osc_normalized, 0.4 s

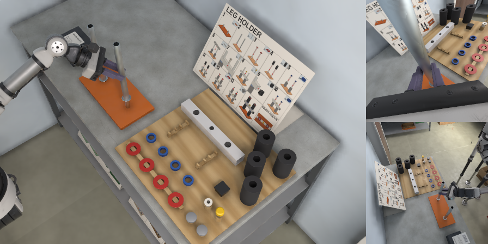R 769 226 980, 59 -57 -57, -70 -72 0, 22. Camera 324 -583 2039, 37 41 -83, 74 -67 0

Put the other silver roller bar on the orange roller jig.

[0.005, 0.001, -0.089, 0.000, 0.000, 0.000, 0.81]
